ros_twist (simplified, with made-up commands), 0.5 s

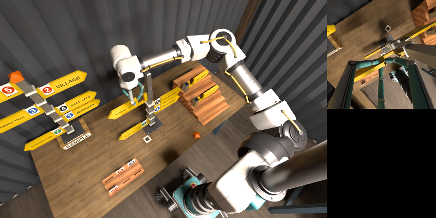R 586 74 377, -1 -6 -100, -86 -52 4, 14, tips 0 -12 199, 16 8 198, -10 4 199. Base. Camera 102 274 1104, 41 -34 -84, -60 -80 3

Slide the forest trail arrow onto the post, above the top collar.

twist: {linear: {x: 0.000, y: 0.000, z: -0.048}, angular: {x: 0.00, y: 0.00, z: 0.00}}
gripper: {position: 0.000}
thumb: {thumb_x: 0.000, thumb_y: 0.000, thumb_z: 0.000}
index: {index_x: 0.000, index_y: 0.000, index_z: 0.000}
middle: {middle_x: 0.000, middle_y: 0.000, middle_z: 0.000}
cmd_vel: {linear: {x: 0.000, y: 0.000}, angular: {z: 0.000}}
